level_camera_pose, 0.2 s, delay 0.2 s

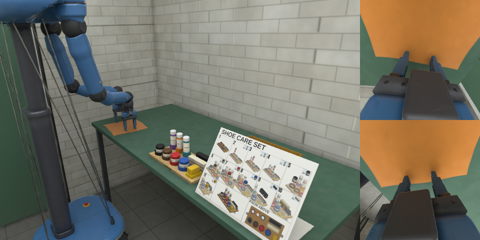R -365 657 1711, 0 100 0, 86 0 51, 57. L -468 656 1886, 0 100 1, -86 0 -51, 56. Base. Camera 680, -1 33 94, 100 3 0
R409664678500600500586500551057 L383664722500600501414500449056 B500500500

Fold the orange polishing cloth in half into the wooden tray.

R409666678500600500586500551057 L383666722
